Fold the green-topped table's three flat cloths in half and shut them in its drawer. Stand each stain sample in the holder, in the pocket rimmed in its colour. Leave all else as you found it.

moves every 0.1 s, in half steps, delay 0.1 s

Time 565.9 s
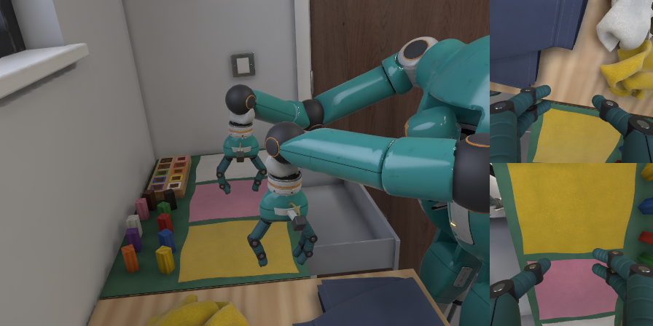C524 R486621482491600500400491497056t500463645i512536646m488536646e539591531 L506622407491600498403491478055t500537646i512464647m488464647e565558357

R507500460500496500500 L516502461500496500500 B503489491
R507500456500496500500 L520500459500496500500 B503487489
R508500451500496500500 L520500455500496500500 B503486488
R509500450500494500500 L522500454499494498500 B503485488
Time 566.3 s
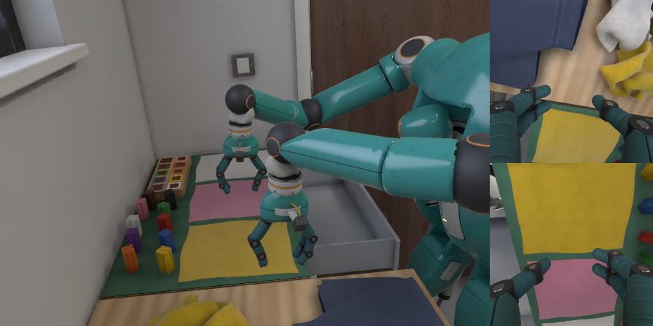C524 R486620482491600500400491496056t500463645i512536646m488536646e538591532 L506622407491600498403491478055t500537646i512464647m488464647e565557356

R512500445500494500500 L525500450499494498500 B504485487
R511500443500494500500 L524500449500496500500 B504484487
R509502444500496500500 L523502447500496500500 B503484487
R509500444500496500500 L523500447500494500500 B503484487
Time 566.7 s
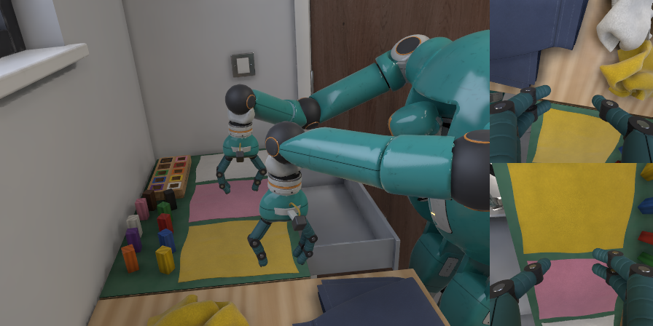C524 R486620482492600500400492496056t500463645i512536646m488536646e536591533 L506622407491600498403491478055t500537646i512464647m488464647e565556357

R512498445498494501500 L524498449500494500500 B503484486
R510500446498494501500 L524500449500494500500 B504484487
R509502449500496500500 L521502452 B504485487
R508500451500496500500 L520500455501496497500 B503486488
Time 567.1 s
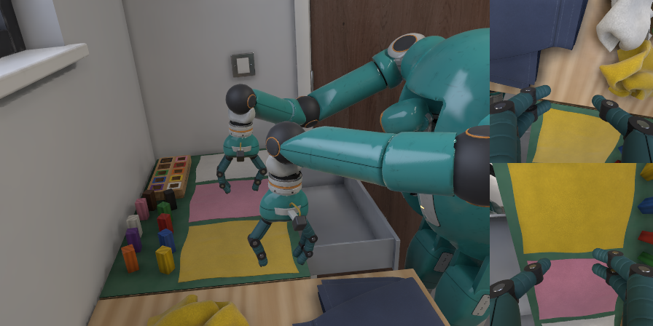C524 R486621482491600500400491496056t500463645i512536646m488536646e536590535 L506622407491600498403491478055t500537646i512464647m488464647e565555357

R508500453500494500500 L521500456501494497500 B503487489
R508498457 L519500462 B503489490
R506500463500496500500 L516500465500496500500 B502490491
R504502468 L514502470 B502491493
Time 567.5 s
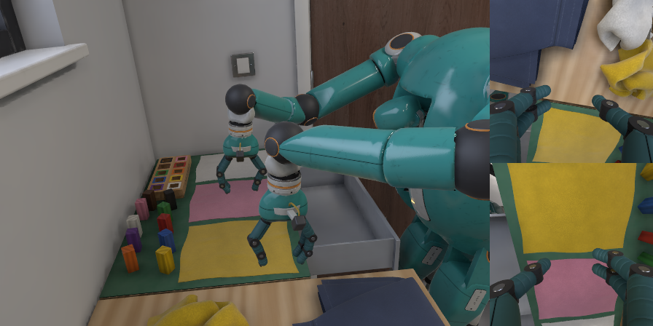C524 R486620482491600500400491496056t500463645i512536646m488536646e535588536 L506622407492600498403492478055t500537646i512464647m488464647e566554359

R504498474500498500500 L511500476 B502492494
R503498481500498500500 L508498483500498500500 B501494495
R503500488 L505500487 B501496497
R503500492 B501498498
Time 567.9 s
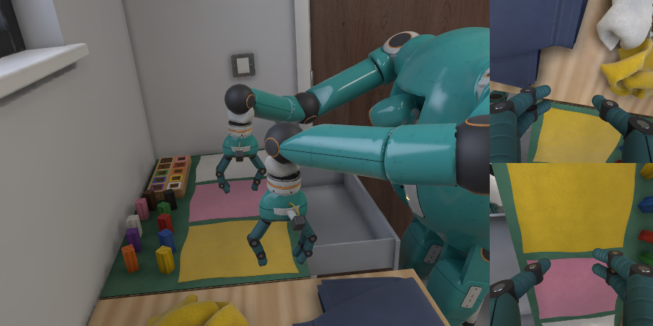C524 R486620483492600500400492497056t500463645i512536646m488536646e535587537 L506622408492600498403492478055t500537646i512464647m488464647e567553360

hold
hold
hold
hold
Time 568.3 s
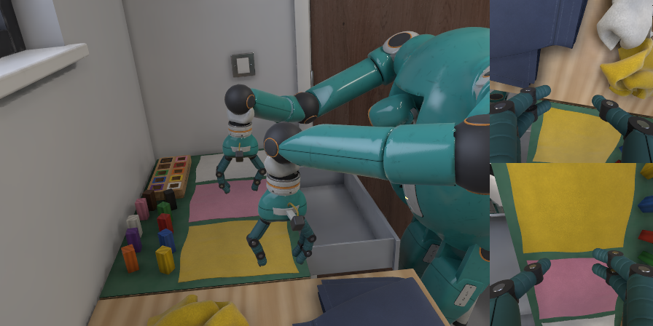C524 R486621483492600500400492497056t500463645i512536646m488536646e535587537 L506622408492600498403492478055t500537646i512464647m488464647e567553360

R500502500 L496502506
R497506499e498494505 L492506512500502500500
R497512499499500498500e496492506 L486510519499504498500
R496514500e496492506 L481514528499506498500
R496520500499500498500 L474518537501508497500
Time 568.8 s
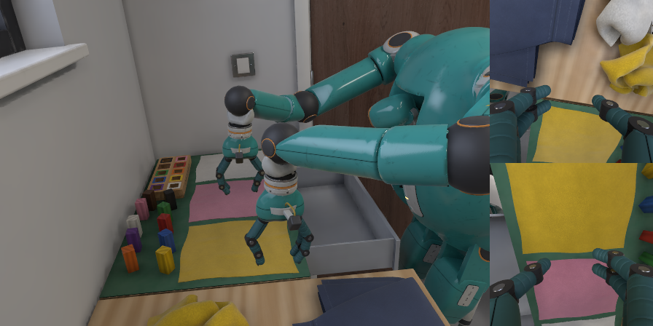C524 R486622482492600500400492497056t500463645i512536646m488536646e535586537 L504623410492600498402492480055t500537646i512464647m488464647e564554362

R493522499501500497500 L469520544501508497500
R495526498500502496500 L466522547499508498500
R493524499 L465522550499510498500
R493526499499500498500 L464524552501510497500
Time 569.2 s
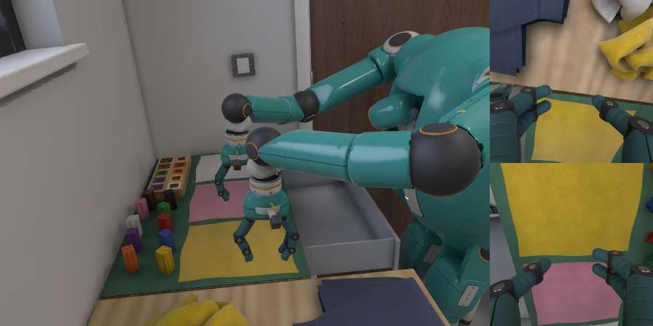C524 R485626482494600500400494497056t500463645i512536646m488536646e535586537 L498627419495600499401494485055t500537646i512464647m488464647e556558370

R493528499499500498500 L464526552501510497500
R493528499498500496500 L465526550499510498500
R493528499 L465524550499510498500
R495530498501500497500 L466528547501508497500
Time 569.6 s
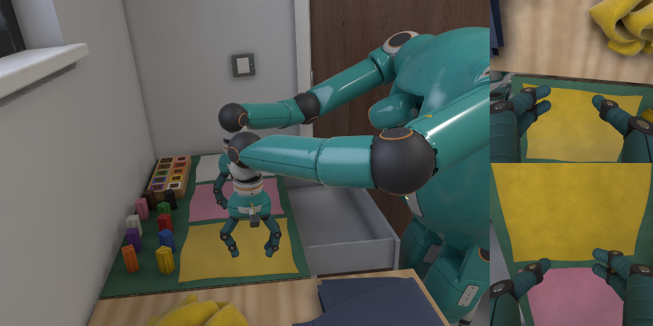C524 R483632482497600500400497498056t500463645i512536646m488536646e536588535 L490633430497600500400497493055t500537646i512464647m488464647e547563381

R495536498501502497500 L470534543501506497500
R495540498 L477542534499504498500
R495544498499500498500 L483542522500504500500
R496540500 L488540514
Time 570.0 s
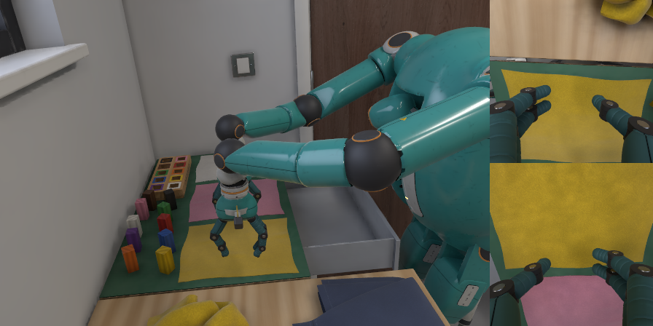C524 R482640481498600500400498498056t500463645i512536646m488536646e537589533 L484640439499600500400499498055t500537646i512464647m488464647e542567393

R498534501499500498500 L491532510500500500500
R500524500 L495524509
R498516501 L497516503
hold
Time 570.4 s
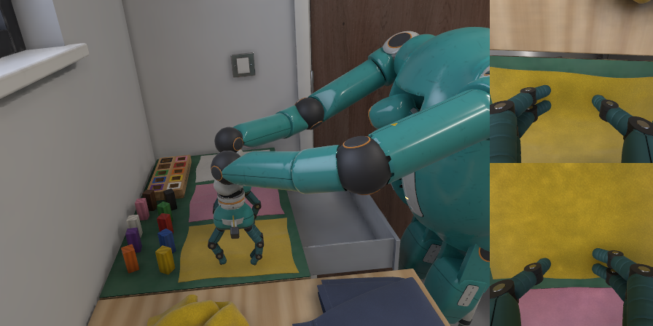C524 R482647481500600500400500498056t500463645i512536646m488536646e538590531 L482646441500600500400500498055t500537646i512464647m488464647e540572398

R500502500 L500502500
hold
hold
L500502500
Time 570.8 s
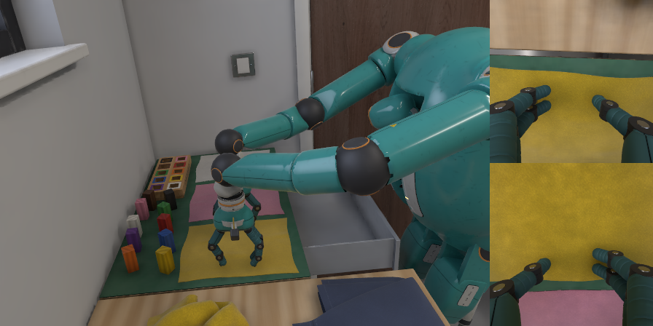C524 R481648481500600500400500498056t500463645i512536646m488536646e538590530 L482648441500600500400500498055t500537646i512464647m488464647e540572398

R500502500 L500504500
R500506500 L500506500
R500508500 L500506500
R500508500 L500506500
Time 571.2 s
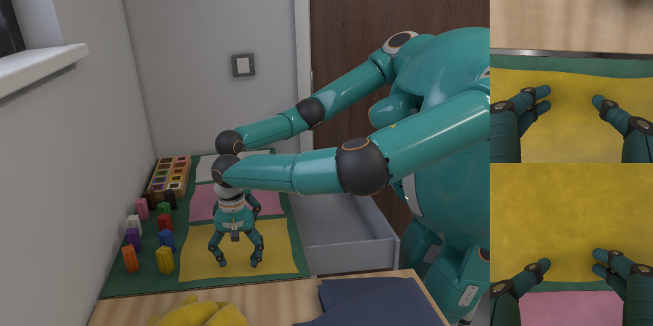C524 R481649481500600500400500498056t500463645i512536646m488536646e538591530 L482649442500600500400500498055t500537646i512464647m488464647e540572398

R500506500 L500508500
R500506500 L500508500
R499506498 L500506500
R499508498 L500506500
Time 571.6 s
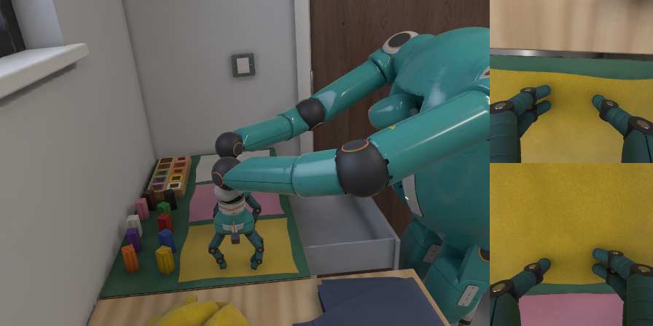C524 R481650481500600500400500498056t500463645i512536646m488536646e538591530 L482650441500600500400500498055t500537646i512464647m488464647e541573399

L500510500
R500508500i500500501
Rm500500501 Li500499500m500499500
hold
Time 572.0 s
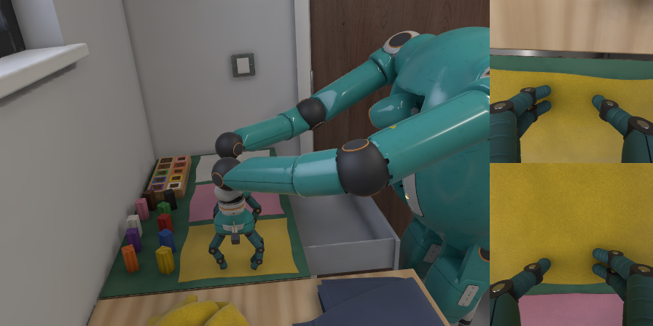C524 R481650481500600500400500498056t500463645i512536646m488536646e538591530 L482650441500600500400500498055t500537646i512465646m488465646e541573399

hold
L500508500500500500500
L499506498i500498501
R500506500500500500500 L499506498501500497500m500498501
Rt500499501
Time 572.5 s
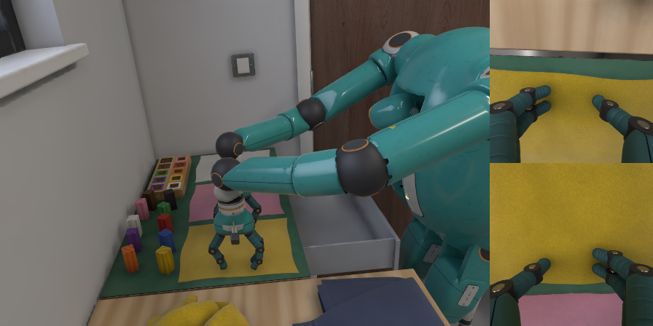C524 R481650481499600500400499498056t500463645i512536647m488536647e538591530 L482650441501600500400501499055t500537646i512465646m488465646e540574399

L500506500499500498500
Lt500501500
hold
R499506498501500502500
hold
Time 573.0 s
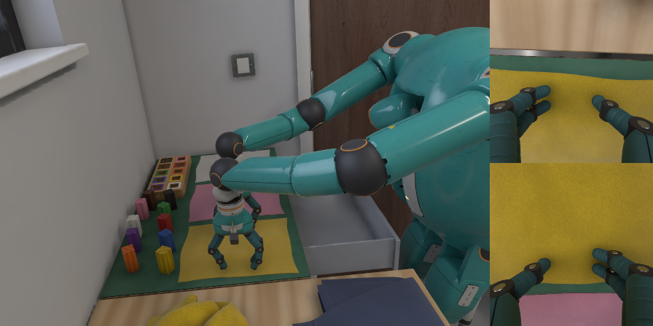C524 R481650481500600500400500498056t500463646i512536647m488536647e538591530 L482650441502600500400502498055t500537645i512464647m488464647e540574400

hold
Rt500505500i500495500m500495500 Lt500495500i500505500m500505500
hold
Rt500505500i500495500m500495500 L500508500
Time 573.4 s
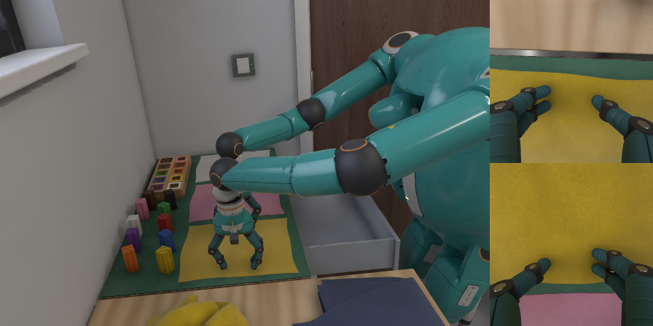C524 R481650481499600500400499498055t500463646i512535647m488535647e538591530 L482650441502600500400502498055t500536645i512465647m488464647e540574400

Rt500505500i500494500m500494500 Lt500495500i500505500m500505500
R497508499t500505500m500494500 L497508499t500495500
Rt500501500i500494500m500494500 Li500505500m500505500
Ri500494500m500494500 Lt500495500i500505500m500505500
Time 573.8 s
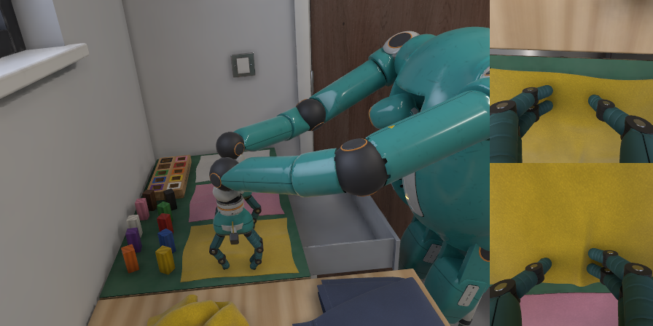C524 R482650481499600500400499498048t500464646i512531647m488529647e538591530 L482650442502600500400502499048t500532646i512467647m488467647e540574400

Ri500494499m500494499 Lt500495500m500505500
Rt500501499i500493499m500494499 Lt500494500i500505500
Rm500494500 Li500506500m500506500
R500508500t500501500i500495500m500495500 Lt500494500
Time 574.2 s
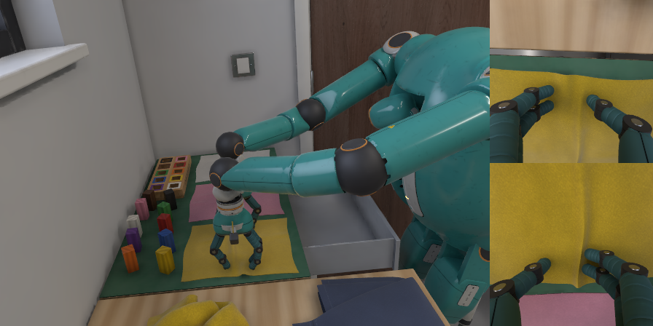C524 R481650481499600500400499498043t500463646i512526647m488522646e538591530 L482650442502600500400502499044t500529646i512469647m488468647e540574400

R500508500t500500501i500495500m500495500 Lt500493500m500506500
Ri500495500m500494500 Lt500493499i500506499
Ri500495500m500494500 L499510498501500497500t500493499i500506499m500506499
Ri500495500m500494500 L502508499t500493499i500506499m500506499
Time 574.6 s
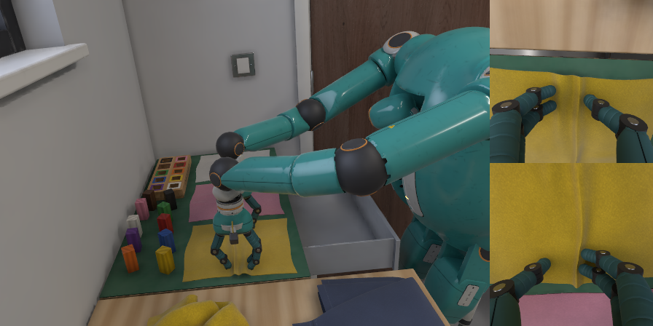C524 R481650481499600500400499498038t500463646i512520647m488516647e538591530 L482650442502600500400502499035t500524646i512472647m488472647e540573400

Ri500495500m500494500 L502508499t500494499i500505500
Rt500501500i500495500m500493500 Lt500494499i500504500m500505500
Ri500495500m500498499 L504510498i500504500m500505500
Rt500501500i500494500 Lt500494499i500505500
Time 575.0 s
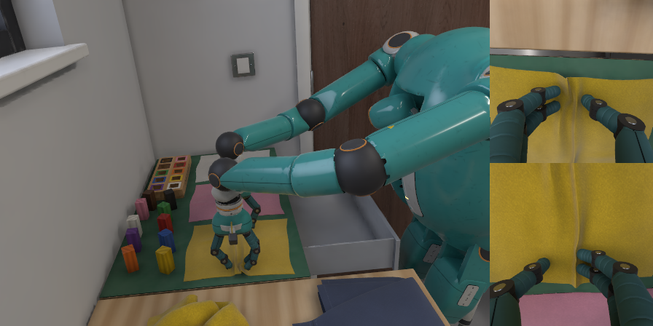C524 R481650481499600500400499498036t500462646i512516647m488514648e538591530 L481650442502600501400502499027t500522646i512477646m488478646e540574400

R502508499i500494500 Lt500494500m500505500
Ri500495500 Lt500499500i500505500m500505500
R500508500i500494500 Li500505500m500505500
Ri500494499 Li500505500m500506500
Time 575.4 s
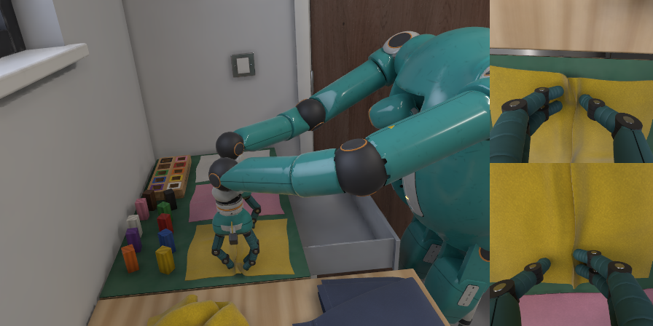C524 R481650481499600500400499498032t500463646i512510647m488513646e538591530 L482650442502600501400502499021t500519646i512482647m488480647e540574400

Rt500504499i500496498m500498499 L502508499i500505500
Rt500511498i500492496m500493498 Li500505500m500501500
Rt500517496i500488494m500489495 Li500505500m500501499
Rt500519496i500488495m500488496 Li500505500
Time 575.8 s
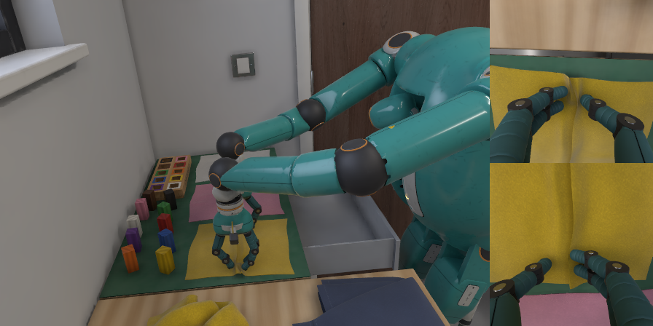C524 R482650481499600500400499498027t500465645i512506646m488510646e538591530 L482650442503600501400503499019t500521646i512487647m488482647e540574400

Rt500516497i500491497m500491497 L499508498i500506500
Rt500510497i500493498m500493498 Lt500495498i500504498m500503499
Rt500507498i500493499m500493499 Lt500489496i500509496m500508497
Rt500507498m500494499 Lt500484494i500513494m500513496
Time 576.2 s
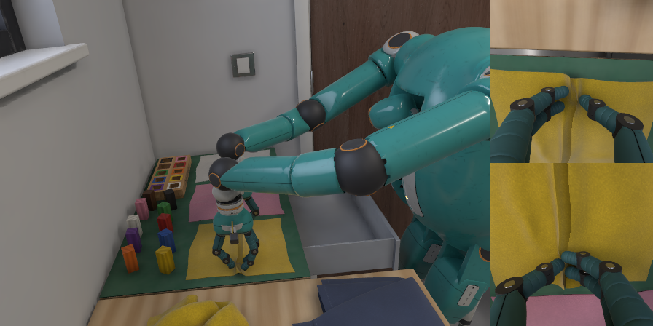C524 R481650481499600500400499498000t500482642i512495642m488498641e538592530 L482650442503600500400503499014t500518645i512489647m488484646e540574400

Ri500493498m500495499 Lt500486494i500512495m500511496
Rt500508498m500495499 Lt500490496i500509496m500508497
Li500509496m500506498
Rt500509497m500495498
Rt500510497m500494498 Lt500491496
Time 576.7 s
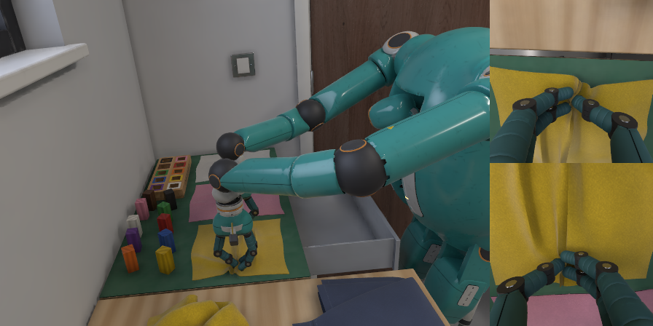C524 R481650481499600500400499498000t500483643i512494644m488494643e538592530 L482651441503600500400503499000t500509642i512495644m488493644e540574400

R500502500 L500502500i500510497m500506498
R500500500 L500500500
R500496500t500510496i500493496m500494497 L500496500i500510496
R500492500t500511496 L500492500498500501500t500490496i500510496m500506498
R500488500m500493497 L500488500499500503500m500506498
R502486499 L502486499t500490496i500510496
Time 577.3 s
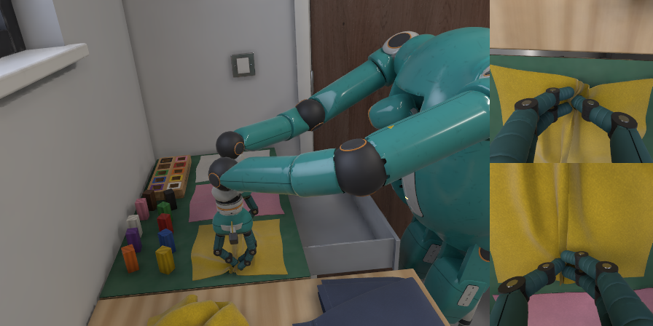C524 R481649481499600500400499498000t500483643i512495644m488494643e538591531 L482650442502600500400502498000t500509642i512495645m488494644e540573400

R502486499 L502484499501500502500t500489495i500511495
R500486500m500494496 L500484500m500506497
R500484500 L500486500499500503500
R500484500 L500486500
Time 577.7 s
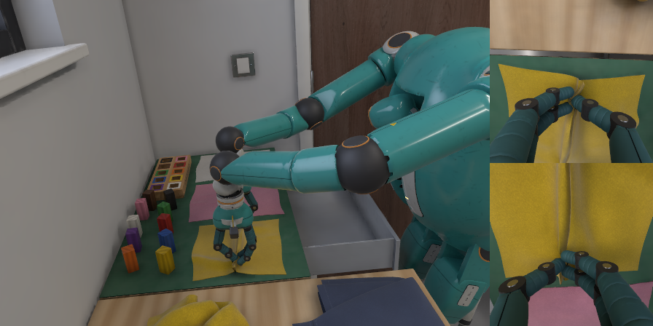C524 R481646481498600500400498498000t500483643i512495644m488493644e538590531 L482647441501600500400501498000t500509643i512495645m488495644e540571398

R502488499 L500486500m500506498
R502490499 L501488502501500502500
R501494502 L502494499
R501496502 L502496499i500512495
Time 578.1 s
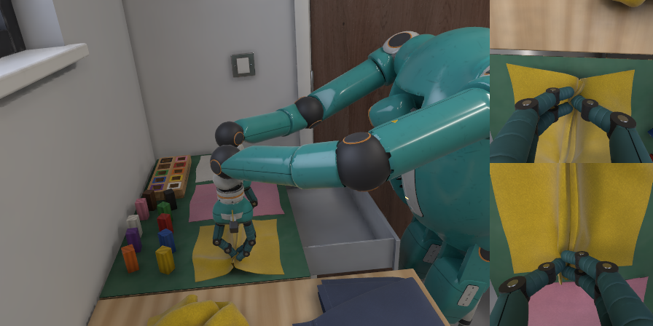C524 R481643481499600500400499498000t500483643i512495644m488493643e537589531 L482643441499600500400499499000t500509643i512495645m488495644e540569397

Lm500506497
R500500500 L500500500
hold
Lt500488495
hold
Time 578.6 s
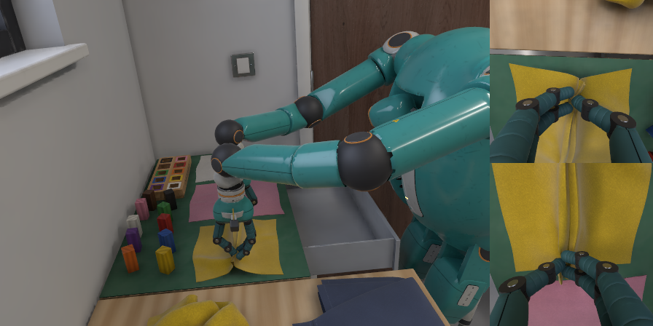C524 R481642481499600500400499498000t500483643i512495644m488493643e537589532 L482642441499600500400499498000t500509643i512496646m488495644e540569397

hold
R500498500 L500498500m500507497
R500496500499500503500 L500494500i500513494
R500490500 L500488500t500488494
R503486501 L502486499499498503500
R503478501501500502500 L502480499
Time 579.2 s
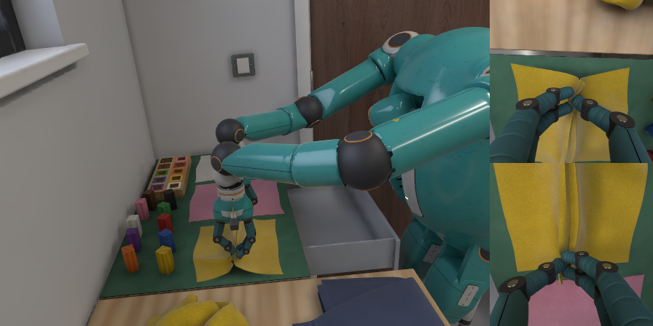C524 R481641481497600500400497498000t500483643i512495644m488493643e537589532 L482641441499600500400499498000t500509643i512495646m488495644e540568396

R503474501 L502476499501500502500
R503472501501500502500 L503470501501500502500
R502470499499498503500 L503468501500500504500
R502468499500498504500 L503468501
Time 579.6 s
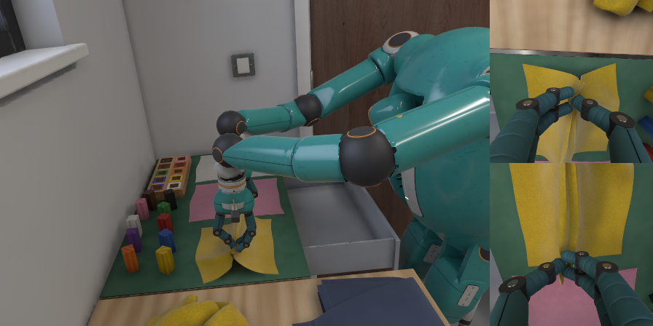C524 R482636481496600500400496498000t500483643i512495644m488493643e536588534 L482637441497600500400497498000t500509643i512495646m488495644e541566394

R503468501 L502470499499500503500
R503468501499500503500 L502468499
R502468499499500503500 L503468501502500504500
R502468499502500504500 L503468501
